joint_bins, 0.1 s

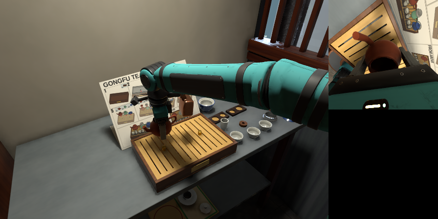R joints -18 2 102 -1 76 122, 640 182 918, 1 -1 -100, 97 -24 1, 85. Camera 76 397 1425, 76 -32 -57, -42 -90 -6

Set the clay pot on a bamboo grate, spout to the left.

126 129 127 128 128 131 179
